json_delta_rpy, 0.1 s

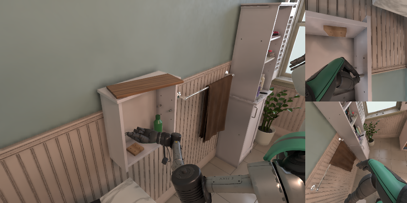R 247 -484 430, 74 36 -57, 11 -90 -42, 96, tips 15 -12 123, 21 106 124, 4 106 125, -13 107 122, -28 104 102. L 656 278 170, 41 73 55, -81 2 59, 0, tips 15 -45 123, 16 -56 127, 7 -44 64, -10 -42 57, -22 -41 52. Camera 48 684 704, 66 -60 -45, -68 -73 -2

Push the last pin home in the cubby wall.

{"right": {"position": {"x": -0.6, "y": -0.2, "z": 0.0}}, "left": {"position": {"x": 0.5, "y": -1.2, "z": 0.4}, "grip": 0.01, "ring": {"ring_x": 0.0, "ring_y": 0.2, "ring_z": 1.1}}}
